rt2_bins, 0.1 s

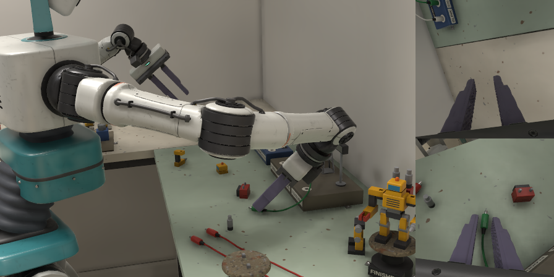R 393 -356 827, -28 58 -77, 91 43 -1, 23. L 549 209 955, 59 -22 -77, -66 41 -63, 31. Base. Camera -328 -1183 1348, 54 78 -31, 81 -59 -5

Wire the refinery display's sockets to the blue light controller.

0 127 129 126 128 128 128 209 128 128 128 128 128 128 194 128 128 128
